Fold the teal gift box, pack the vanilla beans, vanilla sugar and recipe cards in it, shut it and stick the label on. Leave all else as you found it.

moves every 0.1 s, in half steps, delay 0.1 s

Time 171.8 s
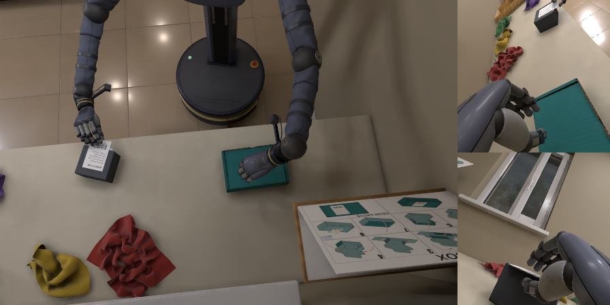C576 R388800339539540417502409458016t515531624i521563625m504562626r487562622l473566609e380780461 L526778309500600500595500530028t515475624i521432626m504432626r487431622l472429609e569744388

Rt500504500i500495500m500494500r500494500l500495500
Rt500504500i500495500m500494500r500494500l500495500
Rt500504500i500495500m500494500r500494500l500495500
Rt500504500i500494500m500499499r500499499l500495500
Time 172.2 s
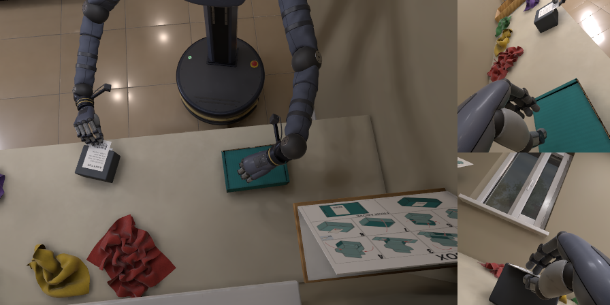C576 R388799339539540417502409458005t515536624i521557626m504555626r487556622l473559609e379780461 L526778309500600500595500530028t515475624i521432626m504432626r487431622l472429609e568744388

Rt500505500i500494500l500495500
Rt500502499i500499499m500497499r501498499l500492500
Rt500506498i500498498m500495499r501498499
Rt501510496i500496497m500493498
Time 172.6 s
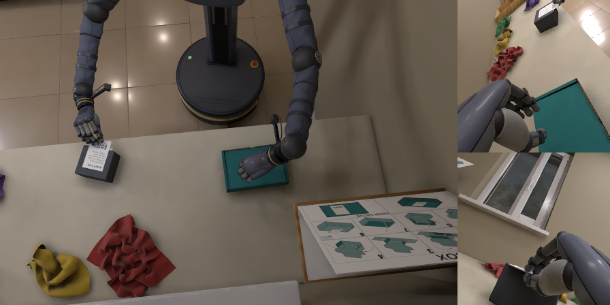C576 R388799339539540417502409458001t515538625i521553625m504555626r488556622l472551610e379780461 L526778309500600500595500530028t515475624i521432626m504432626r487431622l472429609e568744388

Rt501512495i500495498
Rt501512496
Rt501510496m501493497
R502498504
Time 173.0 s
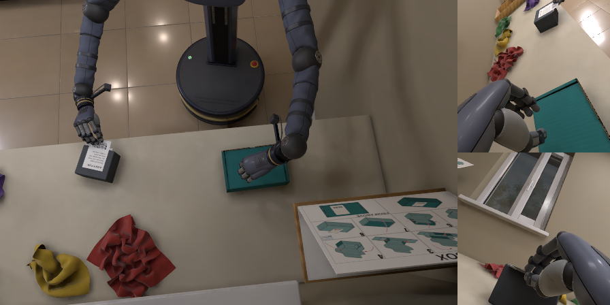C576 R388799339539539417502409458000t515540624i521552624m504555626r488555621l473550609e379780461 L526778309500600500595500530028t515475624i521432626m504432626r487431622l472429609e569744388

R503490508
R504474517i499495498
R504452525t502509497
R504430531t502507498m500496498
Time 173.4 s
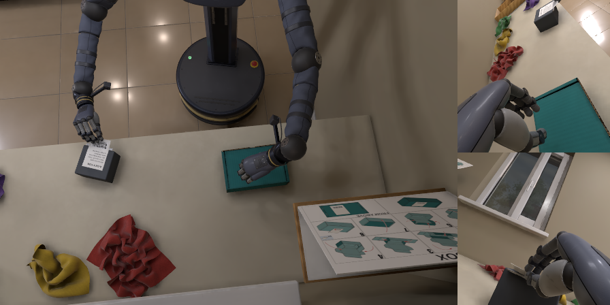C576 R388794341539540417502409458000t515541623i521552624m504552625r488555621l473550609e377778466 L526778309500600501595500530028t515475624i521432626m504432626r487431622l472429609e569744388

R507416525t501504499i500496499m500498499r500501500 L500498503
R505406518
R509406511t502506498
R545440498499494499500t502506498i499496498
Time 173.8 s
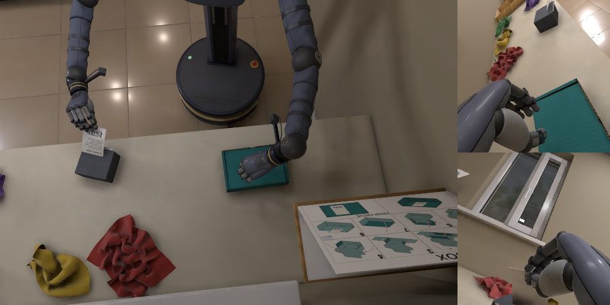C576 R389775346539540417502410457000t515540623i521552625m504552625r488556621l473550609e370770473 L526778309500600500595500530028t515475624i521432626m504432626r487431622l472429609e568744388

R587478485499486499500
R606498475500484500500
R608502474500486500500
R606504475500488500500t502507498i500495498
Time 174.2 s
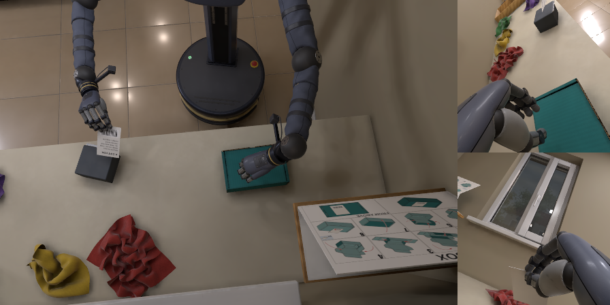C576 R410772342547540421506409458000t515540623i521552625m504552625r488556621l473550609e372773466 L526778309500600500595500530028t515475624i521432626m504432626r487431622l472429609e569744388

R605502477500488500500t502508497i500494498
R607500478499488501500t502509497
R608502477499490501500i499493497m500497499
R606504475500490500500t502507498i499494498
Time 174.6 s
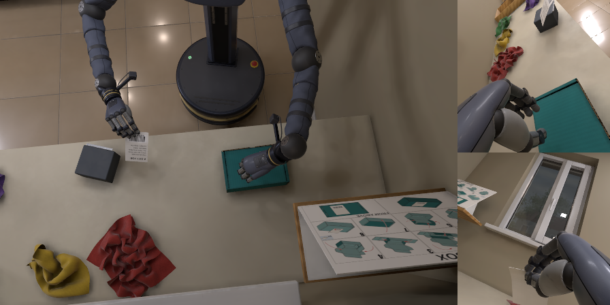C576 R433773337553540425510409459000t515541623i521552625m504552625r488556621l473550609e380778456 L526778309500600500595500530028t515475624i521432626m504432626r487431622l472429609e569744388

R605504477500492500500t502506498i499495498m500498499
R607504478500492500500t502507498m500498499
R607504478500494500500t502506498i500495498
R607504478500494500500t502507498
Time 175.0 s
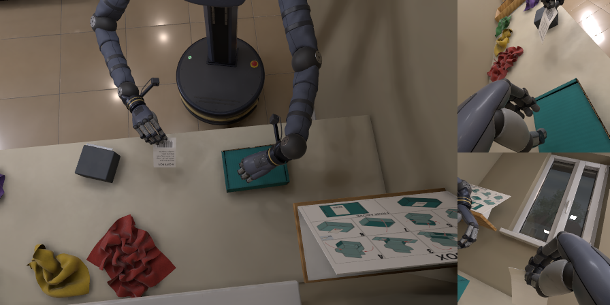C576 R457774332558539429512409460000t515540623i520552625m504552625r488556621l473550609e391783446 L526778309500600500595500530028t515475624i521432626m504432626r487431622l472429609e569744388

R607506478t502506498
R608506480500496500500
R608506480t502505498r500501500
R608508480500498500500t502506498
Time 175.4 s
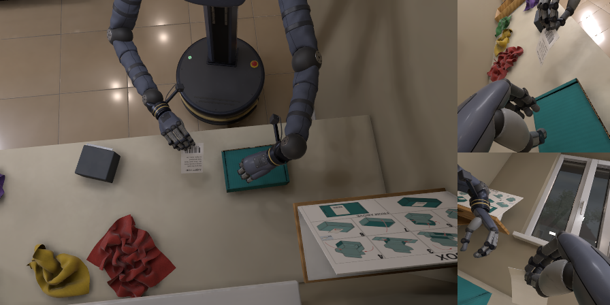C576 R480775327560539430513409460000t515540623i521552625m504552625r488556621l473550609e407788437 L526778309500600500595500530028t515475624i521432626m504432626r487431622l472429609e569744388

R607508481500498500500
R607510481
R607510481t502507498i499494497
R608512482t502509497
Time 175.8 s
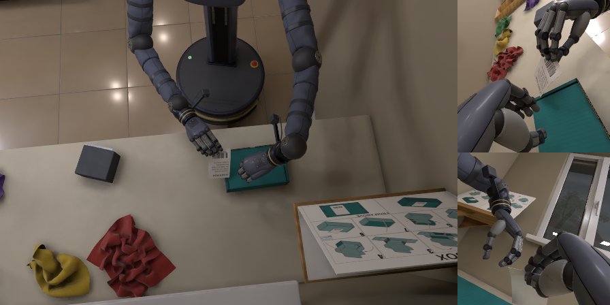C576 R503778323561539431514409460000t515540623i521551624m504552625r488557621l473550609e427790431 L526778309500600500595500530028t515475624i521432626m504432626r487431622l472429609e569744388

R605512483500498500500
R588510483i500493497m500497499
R567508489
R538506494t502507498i500494498m500498499
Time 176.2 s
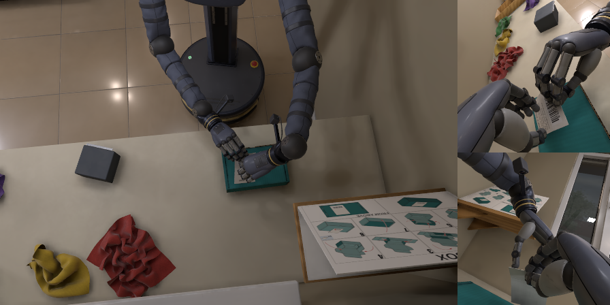C576 R523780320561539432514409460000t515540623i521552624m504552626r488557621l473550609e445787428 L526778309500600500595500530028t515475624i521432626m504432626r487431622l472429609e569744388

Rt502505499i500495498r500501500
hold
hold
R500512503500502500500e499504504 L499502501
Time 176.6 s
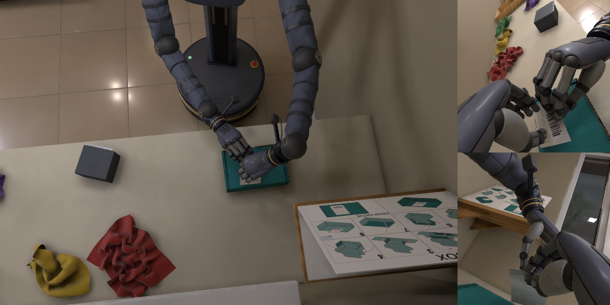C576 R524780320561539432514409460000t515540624i521551624m504552626r488557621l473550609e447787427 L526778309500600500595500530028t515475624i521432626m504432626r487431622l472429609e569744388

R500524506500504500500e505506510 L497506500
R499530507e503508511 L500512500
R499528510e500506508 L500520500
R496532513e496508510 L500532503
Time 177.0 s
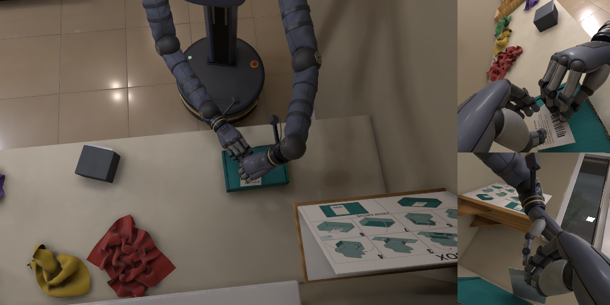C576 R524786321560539430513409460000t515540624i521551624m504552626r488558621l473550609e448788429 L526781309500600500595500530028t515475624i521432626m504432626r487431622l472429609e568746388

R498534514e493508510 L499542504
R498534514e493506507 L499550507
R499530513e495504506 L499550507
R499520507e494502503 L499548507
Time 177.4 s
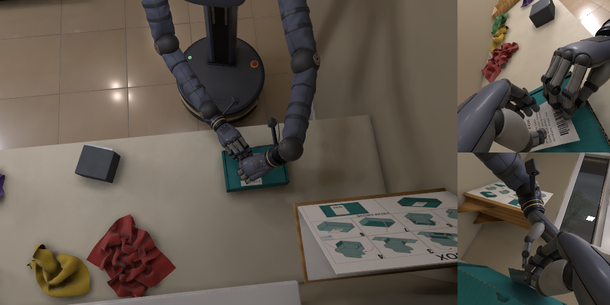C576 R524793324560539430513409460000t515540624i521551624m504552626r488558621l473550609e446790431 L525791310500600501595500530028t515475624i521432626m504432626r487431622l472429609e568750390

R499512504e496502499 L499542504
L500532503
Rt501504499i499496499m500499500 L499522501
R501496501t500502499i500498499m500501500 L501518501
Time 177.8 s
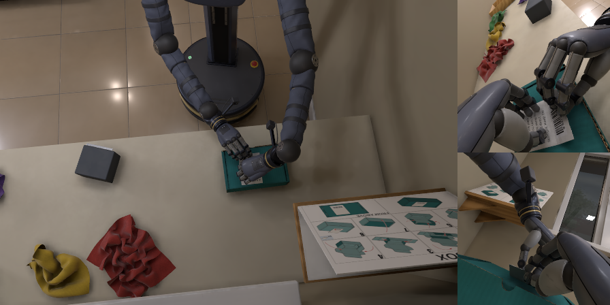C576 R523794324560540430513409460000t515539624i521552624m504551625r488558621l473550609e446790431 L525797311500600500595500530027t515475624i521433625m504433625r487431622l472429609e568753391

R501492501t500500499i500501500m500502501r500501500l500501500 L501518501i501498500
R501490501t501499500i500503500m500504501r500503500l500503500 L501520501
R501490501t502499499i500505500m500505500r500504500l500504500e490500499 L501522499m500498500
R500492503t502499499i500505500m500505500r500505500l500505500e489500498 L503522497t499499501m500498501
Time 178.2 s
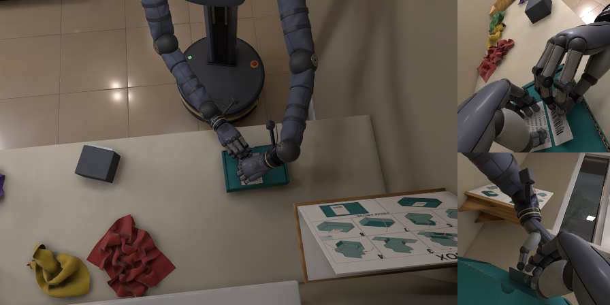C576 R523793325560540430514409460005t513534625i521554624m504555626r488560621l473552609e445790431 L525797311500600500595500530028t516475624i522433625m504433625r487431622l472429609e568753391

R500496503t502497499i500507501m500508500r500505500l500511500 L503522497i500498500
R499496507t503498499i500506501m500506500r500502501l500508500 L503522497t499497500i499500500m500500501
R498498514r500499501l500506500 L503524497500500500500t499492498i499504499m500502500
R497496519i500502500l500504500 Lt499490497i499506499
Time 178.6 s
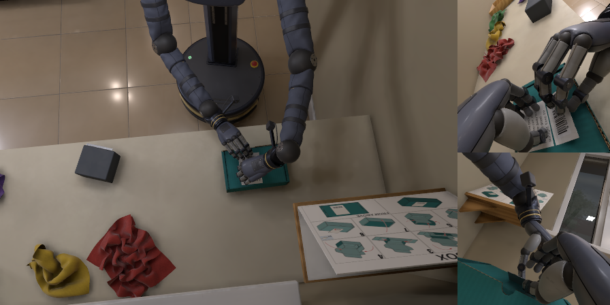C576 R523793326560539430514409460020t513527625i521561625m504562625r488564622l473562609e444790432 L525797310500600500595500530026t518474624i521433625m504433625r487431622l472429609e567752390

R497496521t504504499r500499500e485514516 Lt498493499i500503500
R495500520t501503500e485512516 Lt498498500m500499501
R498504517e489510517 Lt499502501i500499501
R499502518e491510519 Lt499503501m500497501
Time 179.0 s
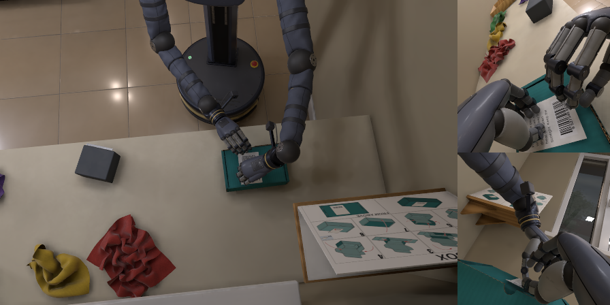C576 R522792331560539430513409460016t516531624i521562625m504562625r488563622l473565609e442793435 L525797310499600499595501530017t516467623i521436624m504435624r487431622l472429609e567753390

R498500523e491512522 L504522501t499504501i500498501
R497496524t499500500e490514526 Lt499505501i500497501
R497494524e491514524
R499498516e494508516 Lt499506501
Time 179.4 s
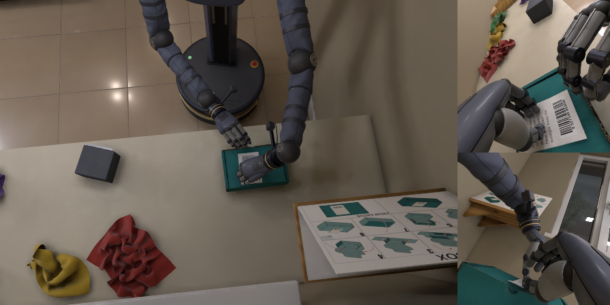C576 R522791337560539430513409460016t515531624i521562625m504562625r488563622l473565609e440796440 L525797310499600499595501530017t516468623i520436624m504435624r487431622l472429609e567753390

Lm500497501
hold
Li501499501m500500501r500508500l500508500
hold
hold
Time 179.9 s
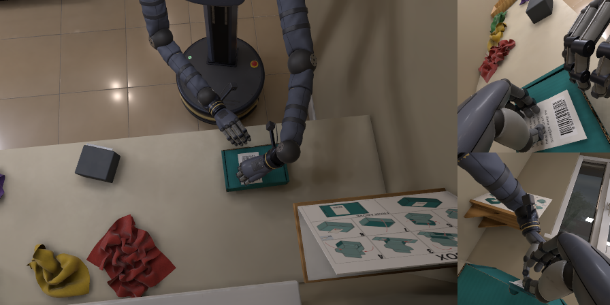C576 R522791338560539430513409460016t515531624i521562625m504562625r488563622l473565609e439796441 L525797310499600499595502530018t516469623i521436625m504435624r487435622l472433609e567753390

R501502496 Li500496501m500497501r500494500l501494500
R503504494
hold
hold
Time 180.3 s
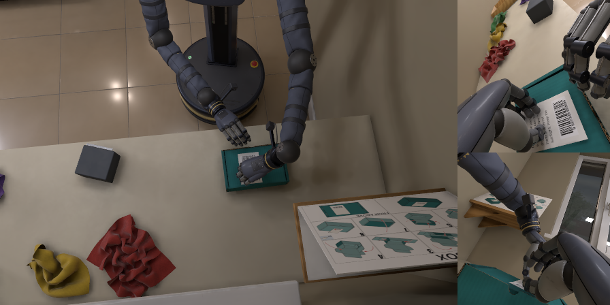C576 R522791337560539430513409460016t515531624i521562625m504562625r488563622l473565609e440796441 L525797310499600499595501530019t516469623i521436625m504435624r487432622l473430609e567753390

hold
R499494504 L504506501
R499488510 L504490498
R499486513 L503484481t499503501
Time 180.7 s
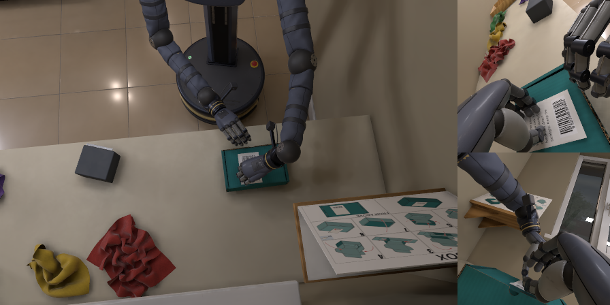C576 R522790338560539431513409460016t515531624i521562625m504562625r488563622l473565609e440797442 L525796310500600500595500530025t516473624i521433625m504433625r487431622l473429609e567752390

R494484513t500495500i500505500m500505500r500505500l500505500 L503482467t499502501i500499500m500499500
R472472510t500488500i500513500m500512500r500510500l500511500 L502496472
R449462505r500510500 L499512483
R428460502r500508500l500507500 L501520493
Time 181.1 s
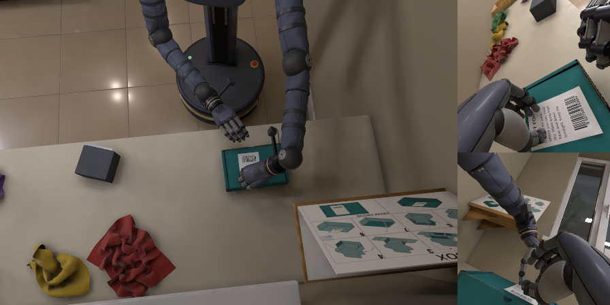C576 R516784340560539430513409460035t515522624i521572625m504572625r488571622l473574609e436798445 L526796304500600500595500530028t515475625i521432625m504432625r487431622l473429609e559744386

R414464500 L501516499
R406472496 L502500504
R410482491 L499486510
R435490492 L497480527
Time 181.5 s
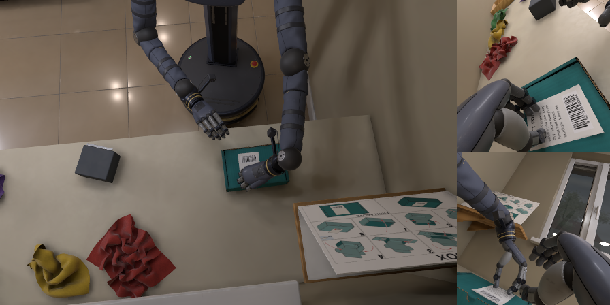C576 R497778339560540430514409460040t515519624i521575625m504574625r488575622l473576609e419796445 L526795305500600500595500530028t515475625i521432625m504432625r487431622l473429609e561746386

R460492496 L494484551
R473494500 L496490567
R483496501 L494496565e561540537
L493508558
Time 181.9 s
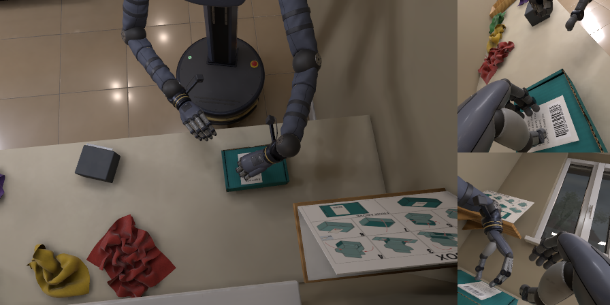C576 R491777339560539431514409460040t515519624i521575625m504574625r488575622l473576609e412794444 L525793317500600499595500530028t515475625i521432625m504432625r487431622l473429609e574756394

L492522541
R499500499 L497532521
L500526508
hold
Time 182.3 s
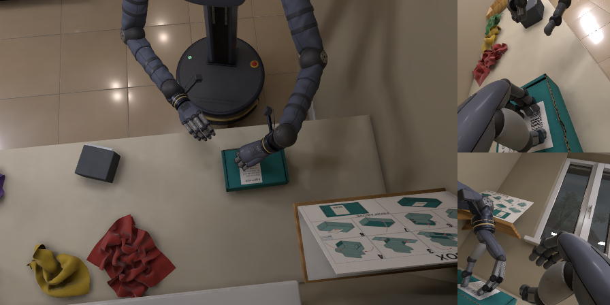C576 R490777339560539430513409460040t515519624i521575625m504574625r488575622l473576609e412794444 L524797323500600499595500530027t514474625i521432625m504432625r487431622l473429609e578761398

L501496499t501500500
L501476496
L501446490
L501422487
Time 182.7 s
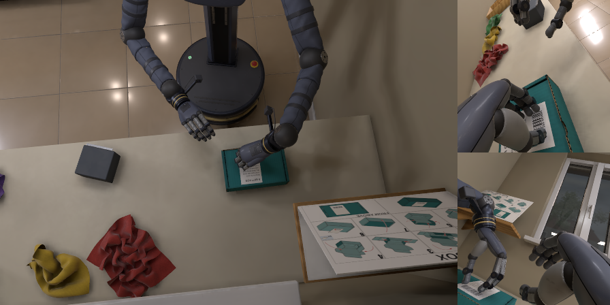C576 R490777338560539431513409460040t515519624i521575625m504574625r488575622l473576609e412794444 L524792322500600500595500530027t515474625i521432625m504432625r487431622l473429609e578759397

L501414484
L502418483
L501446487
L500478494
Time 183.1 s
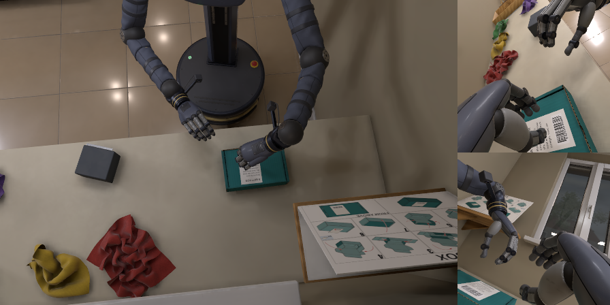C576 R490777339560539430513409460040t515519624i521575625m504574625r488575622l473576609e412794444 L524776319500600500595500530027t515474625i521432625m504432625r487431622l473429609e577751392

hold
hold
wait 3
R499498504
hold
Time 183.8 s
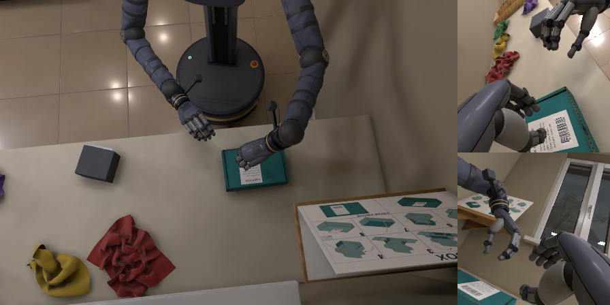C576 R490777339560539431513409460040t515519624i521575625m504574625r488575622l473576609e412794445 L524776319500600500595500530027t515474625i521432625m504432625r487431622l473429609e576750392

hold
hold
hold
hold
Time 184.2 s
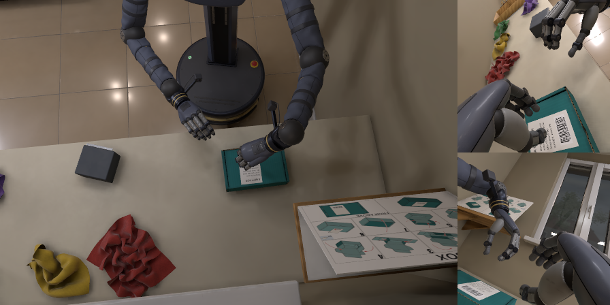C576 R490777339560539430513409460040t515519624i521575625m504574625r488575622l473576609e412794445 L524776319500600500595500530027t515474625i521432625m504432625r487431622l473429609e576750392

hold
hold
hold
hold
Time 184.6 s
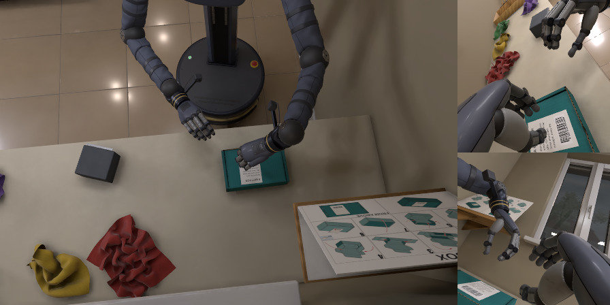C576 R490777339560539430513409460040t515519624i521575625m504574625r488575622l473576609e412794445 L524776319500600500595500530027t515474625i521432625m504432625r487431622l473429609e576750392

done
